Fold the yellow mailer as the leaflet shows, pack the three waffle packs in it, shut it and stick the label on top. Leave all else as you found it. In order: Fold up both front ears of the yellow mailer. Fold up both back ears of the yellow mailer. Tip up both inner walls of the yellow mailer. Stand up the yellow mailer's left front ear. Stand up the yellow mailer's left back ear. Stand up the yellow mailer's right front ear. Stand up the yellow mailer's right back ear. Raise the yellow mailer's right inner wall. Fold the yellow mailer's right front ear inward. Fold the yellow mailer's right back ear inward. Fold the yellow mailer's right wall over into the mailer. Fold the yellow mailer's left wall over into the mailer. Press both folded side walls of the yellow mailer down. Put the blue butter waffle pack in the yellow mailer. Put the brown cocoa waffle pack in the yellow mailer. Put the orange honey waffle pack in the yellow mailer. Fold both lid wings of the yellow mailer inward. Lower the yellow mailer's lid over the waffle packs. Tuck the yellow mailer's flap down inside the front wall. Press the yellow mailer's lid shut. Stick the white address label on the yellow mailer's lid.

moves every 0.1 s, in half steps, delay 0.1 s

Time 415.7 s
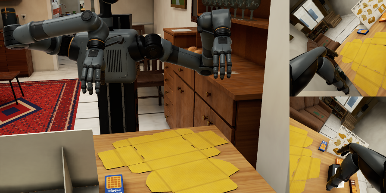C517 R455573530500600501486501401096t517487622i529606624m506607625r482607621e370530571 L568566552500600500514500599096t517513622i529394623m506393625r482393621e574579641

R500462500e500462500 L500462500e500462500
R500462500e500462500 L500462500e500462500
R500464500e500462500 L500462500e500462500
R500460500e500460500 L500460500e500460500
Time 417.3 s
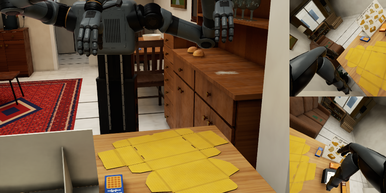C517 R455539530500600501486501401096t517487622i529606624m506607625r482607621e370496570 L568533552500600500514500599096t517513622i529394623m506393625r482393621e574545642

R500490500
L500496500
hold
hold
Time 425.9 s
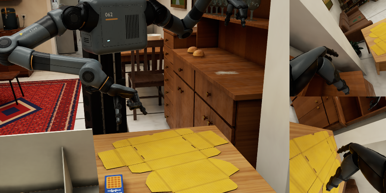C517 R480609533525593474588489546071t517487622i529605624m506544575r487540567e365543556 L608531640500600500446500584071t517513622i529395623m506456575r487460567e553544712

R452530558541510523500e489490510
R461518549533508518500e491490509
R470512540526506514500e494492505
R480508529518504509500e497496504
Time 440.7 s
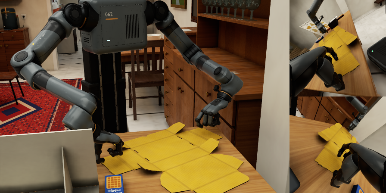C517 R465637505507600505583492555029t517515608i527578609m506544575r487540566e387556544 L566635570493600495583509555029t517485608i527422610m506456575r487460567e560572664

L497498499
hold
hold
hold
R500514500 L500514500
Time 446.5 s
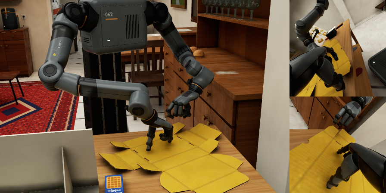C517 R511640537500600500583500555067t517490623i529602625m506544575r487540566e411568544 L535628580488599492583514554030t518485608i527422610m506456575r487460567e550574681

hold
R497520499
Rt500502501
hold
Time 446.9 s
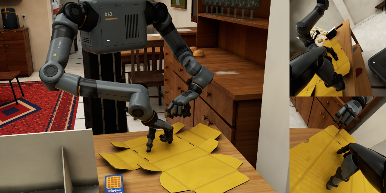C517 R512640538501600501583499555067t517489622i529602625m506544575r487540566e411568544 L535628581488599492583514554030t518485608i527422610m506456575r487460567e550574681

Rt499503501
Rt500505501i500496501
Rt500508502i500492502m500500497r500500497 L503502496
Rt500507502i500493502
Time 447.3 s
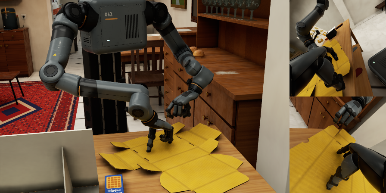C517 R512640538501600501584499555067t517489623i529602625m506544575r487540566e411568544 L535628581488599492583514554030t518485608i527422610m506456575r487460567e550574681

Rt500508502i500494501m500500497r500500497
Rt500506502i500496501m500500497r500500497
Rt500508502i500495501m500500497
Rt500513503i500491502m500500497r500501498 L503506496
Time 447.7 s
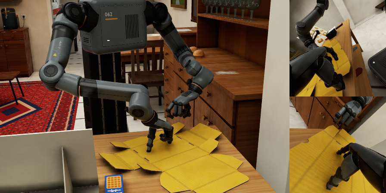C517 R512640538501600501583499555066t517489622i528599626m506544570r487540562e411568544 L535628581488599492583514554030t518485608i527422610m506456575r487460567e550574681

Rt500518504i499487503m500500497r500501498 L504528498502500499500
Ri499487503m500500497r500500497 L504550498503500496500
Rt500514503i499490502m500500497r500501497 L502560499502500495500
Rt501509502i500494501m500500497 L499556498503500496500
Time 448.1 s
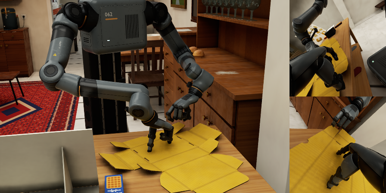C517 R512640538501600501584499555062t516492623i528597626m506544566r487541559e411569544 L536637581490599493583512555030t518485608i527422610m506456575r487460567e549576680

Rt501506502i500497501m500501498 L489534490
Rt501504501i500499500m500501500 L479506483
Rt500503501i500499500m500500502r500500501 L479482483e491508495
Rt500502501i500501500m500499503r500499502 L482464486t500497500i500503500
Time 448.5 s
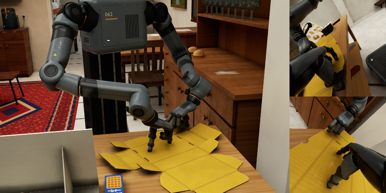C517 R512640538501600501583499555063t517492623i528598626m506545565r487542558e411569544 L532640579491599494583511555030t518485608i527422610m506456575r487460567e548578677

Rm500499504r500499503 L475452481498500501500t500495500i500505500
Rt500501501i500501500m500500504r500499504 L465450472495500504500
Ri500501500m500500504 L453464465494500511500t500501500i500505500
Rr500500503 L445486462492500517500t500496499i500505498m500500499r500500499
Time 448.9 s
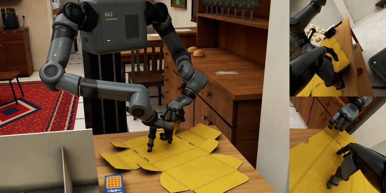C517 R512640538501600501583499555064t516492623i528600626m506544569r487541562e411569544 L526630575489599492583514554024t518482608i526426609m506456575r487460567e547579676

Rm500500502 L445512462491500518500t500489497i499510495m500500497r500500497
Rm500500502r500500502 L450530464491500513500t501481495i499515493
Rt500499500i500501500 L459542468493500508500t501487497i499509496m500500497r500500497
L468542475t501492499i500505500m500500497r500500497
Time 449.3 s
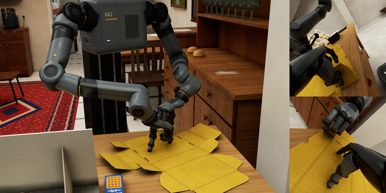C517 R512640538501600501583499555063t517492623i528600625m506544572r487541564e411569544 L514633567478597486581526553005t518470605i525440604m506456572r487460564e542583670

L483528488499500503500t499511503i501489506m500500503r500500503
R495520498r500500501 L501504497t499516504i501488505
Rm500500501 L517474508t499521502i501484503
L530450517502500499500t499520501i501489501e511488524
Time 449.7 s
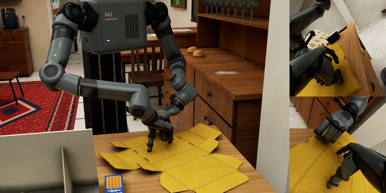C517 R512640538501600500583499555064t517491623i529601625m506544573r487541565e411569544 L511637565477596485580528553018t518478607i526431608m506456574r487460566e541583670

L548436526505500496500t500516500
L560436525506500493500t500503500
L575456500507500490500t500495499
L584480472507500492500t500493499
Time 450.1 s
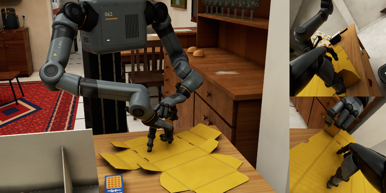C517 R512640538501600500583499555064t516491623i529601625m506544574r487541565e412568544 L524623570482598487582522553034t517490609i527422609m506456575r487460566e547579674

L585500445506500495500
L581512431503500496500
L579516428503500496500
L578516431503500496500
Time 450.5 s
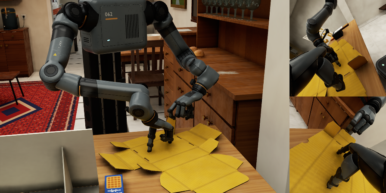C517 R512640538501600500583499555064t516491623i528601625m506544574r487541565e412568544 L542624558485598490582518554030t517486608i527422609m506456575r487460566e555576659

L577516429502500495500
L576522431502500495500
L569538439504500494500
L556554454504500494500
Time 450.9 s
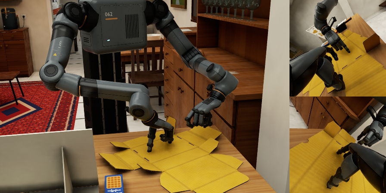C517 R512640538501600500583499555064t516491623i528601625m506544574r487541565e412568544 L558629544487599492583515554030t517486608i527422609m506456575r487460566e559572640

L533566476504500494500
L509566491501498493500
L489540492500498496500
L478510486501500497500
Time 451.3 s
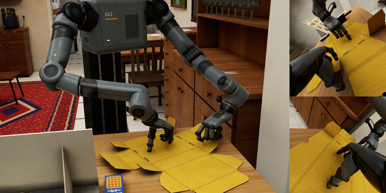C517 R512640538501600500583499555064t517491623i528601625m506544574r487541565e412568544 L561640540490599494583511555030t517486608i527422609m506456575r487460566e557571631

L479484483
L482468484500500500500t500497499i500503500
L476454482499500503500t500495499i500505500
L466452474496500506500t500498500i500505500
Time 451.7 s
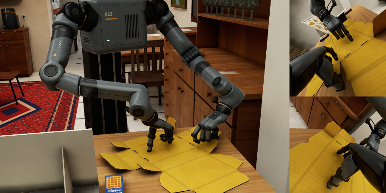C517 R512640538501600500583499555064t517491623i528601625m506544574r487541565e412568544 L557635537491599494583511555029t517485608i527424609m506456575r487460566e556571632

L453466467493500512500t500501500i500505500
L446486461490500516500t500497499i500502499
L444512460490500516500t501489498i500507497m500500497r500500498
L447532463493500514500t501482496i499512494r500500497
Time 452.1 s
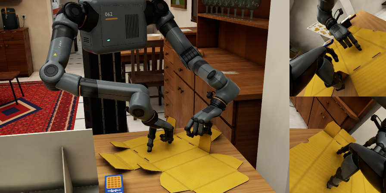C517 R512640538501600500583499555065t516491623i528601625m506544574r487541565e412568544 L544630529481597487582523553021t517481607i526430608m506456574r487460566e553572628

L457544469495500509500t501484496i499512495m500500497r500500497
L469542477t500491498i499508498m500500497r500500497
L485528487t499509503i501491505m500500503r500500503
L499506498t499516504i501487505
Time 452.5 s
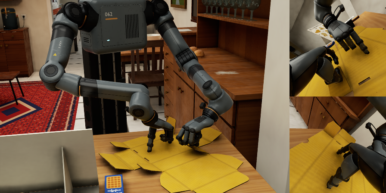C517 R512640538501600500583499555064t516491623i529601625m506544574r487541565e412568544 L537637525477596485580528553001t518466604i525441604m506456571r487460563e548572622

L514478507t500521504i502483504
L526456514t500519501i501489501
L541444523501500497500t500515500
L551440529505500496500t500504499
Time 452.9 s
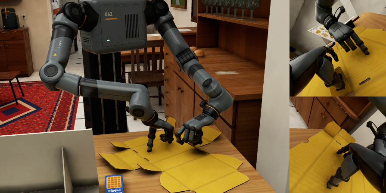C517 R512640538501600500583499555064t516491623i529601625m506544574r487541565e412568544 L542629528478596485581526553036t517492609i527423609m506456575r487460567e552573628

L548446528506500495500t500495499
L539460522506500495500t500493498
L523480511t500495499
L509496500502500499500
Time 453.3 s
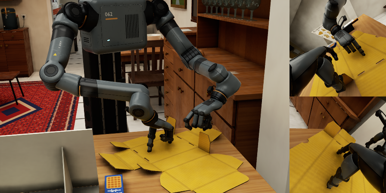C517 R512640538501600500583499555065t516491623i528601625m506544574r487541565e412568544 L550620533482598488582521554031t518487608i527422609m506456575r487460567e557571633

hold
hold
hold
R495516498
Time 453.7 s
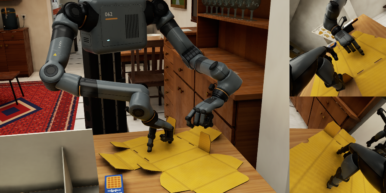C517 R512640538501600500583499555065t516491623i528601625m506544574r487541565e412568544 L550620533482598488582521554030t518485608i527422609m506456575r487460567e557571633

R495492498
R489464496
R467444491501500497500
R440438486504500494500t500499500i500501500m500500501r500499501 L497498504t499503503i500497504
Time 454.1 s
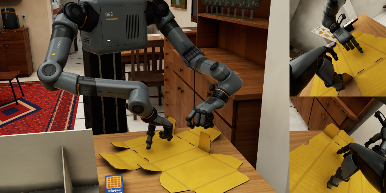C517 R507632536501600501583498555064t516491623i529601625m506544574r487541565e407566543 L551620533482598489582521554030t518486608i527422609m506456575r487460567e557571633

R419450483507500490500 L485498509501500497500t499508510i500492511
R407464481507500490500 L471498514502500495500t499512514i500490515
R403474481507500490500 L461498516505500491500t500516512i501486511
R404480483507500492500t501503501i500498500 L453496518505500491500t500516505i501485504
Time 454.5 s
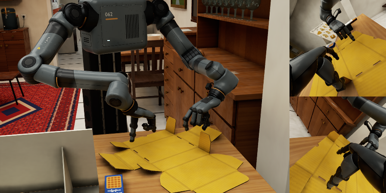C517 R488624532509599505583490554065t516491623i529601625m506544575r487540566e388558545 L544619536487599491583516554054t516501624i528406625m506456575r487460567e556573636

R406500497506500495500t500509501i499493500 L448498522505500491500
R409518514505498496500t500512500i499490499 L445498524507500490500
R422530523t500511497 L443496524507500490500
R442532523t500509492i499493493 L443498524507500490500
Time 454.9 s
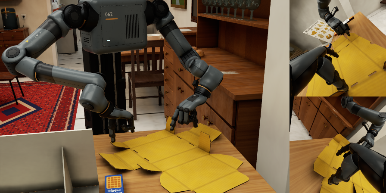C517 R470628535512599507583486555046t517504622i527589625m506544575r487540566e374552552 L532619541494600496583507555065t516509623i529399624m506456575r487460567e554575641

R469520514t500511486i499490487 L446506521507500490500
R491508504t500510491i499491493 L448516516506500493500
R500502500t500511499i499489499m500500498r500501498 L454530506505500496500
Rt500501497i500499496m500500501r500501500 L462540498503500496500
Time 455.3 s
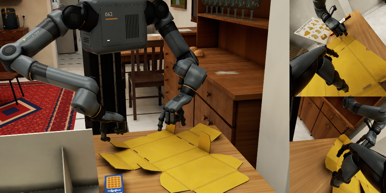C517 R468630537511599508583486555027t517517614i526576617m506544574r487540565e372551553 L522624544499600500583501555065t516509623i529398624m506456575r487460567e551578643

Rt500501499i500498498m500500501 L472546491
Rt501509497i500491496m500500498r500500499 L477546489
Rt500498497i500501496m500500501r500499501 L484542490
Rt500502499i500499498m500500499r500499500 L489534492
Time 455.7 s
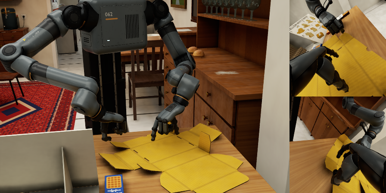C517 R467630537511599508583486555020t518521610i526571612m506544573r487541565e372551553 L518632542500600500583500555065t516509623i529398624m506456575r487460567e547579640

Rt500496497i501504497m500500502r500500501 L494530496
Rt500496499i500504499 L497528499
Rm500500501 L500530500
L500528500500502500500
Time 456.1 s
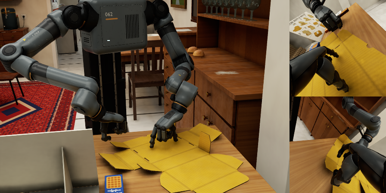C517 R468630537511599508583486555029t517515608i527578609m506544575r487540566e372551553 L517639541499600500583501555066t516510623i529398624m506456575r487460567e545580639

L501518502
L501518502501500497500
hold
hold
R501500497
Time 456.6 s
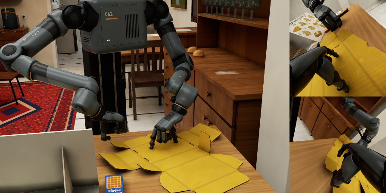C517 R468629537511599507583486555030t517515608i527578609m506544575r487540566e372551553 L517639541499600499584502555066t517510623i529399624m506456575r487460567e545580639

hold
R500500496 Lt500498500
Li500502500
Li500503501
R501500497 Li499505502
Lt500497501i499506502
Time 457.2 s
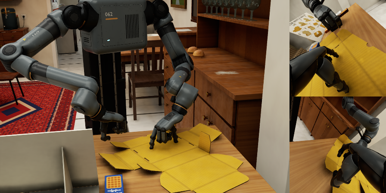C517 R467629537511599508583486555030t517515608i527578609m506544575r487540566e372551553 L517639541498600499584502555067t517511622i529399625m506456575r487460567e545580639

Lt500496501i499508502
hold
R500514496 Lt501494501i499508502
R499538494499500503500
R497556495497500504500 Li499509501
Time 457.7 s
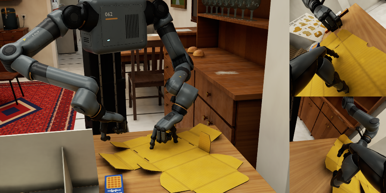C517 R467633536511599507583487555030t517515608i527578609m506544575r487540566e373553554 L517639541499600499584502555066t517510622i528400625m506456575r487460567e545580639

R497562495497500504500
R504548500
R518522509499500503500 Li499510502
R524496513 Li499511503
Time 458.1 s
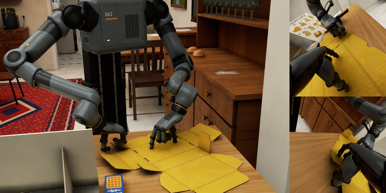C517 R467642537509599506583489555030t517515608i527578609m506544575r487540566e376558554 L516638540499600499584502555064t517509622i528400625m506456575r487460567e545580639

R521474512 Li499512503
R521458512t500504499i499495499e493484490 Li499513502
R530450517503500496500e495484489
R542456524505500491500t500501500
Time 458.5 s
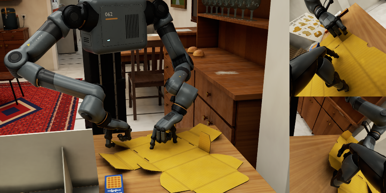C517 R473634541509599506583489555026t517517608i527575609m506544575r487540566e376556553 L516638540498600499584502555062t517508623i528402626m506456575r487460567e545580638

R555472532509500487500i500498500
R558496535512500483500t501505499i500496499m500500499r500500499
R557520533510500484500t501513497i499489496m500500497r500500497
R551536529507500488500t502520494i499484493 Lt500496501
